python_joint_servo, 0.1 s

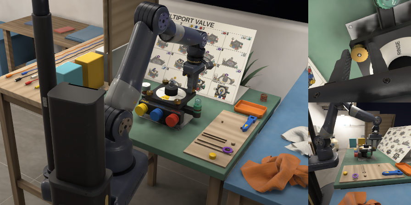R joints 19 37 74 0 69 86, 530 -163 122, 0 0 -100, -97 26 0, 33. Torso joints 479. Base. Camera -966 -470 870, 84 27 -48, 32 -95 4
arm.servo_j([0.335, 0.641, 1.295, 0.001, 1.208, 1.498])
arm.gripper.move(0.033)
torso.move(0.479)
base.move(0.000, 0.000, 0.000)

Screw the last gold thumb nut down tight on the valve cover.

arm.servo_j([0.334, 0.642, 1.296, -0.001, 1.207, 1.002])
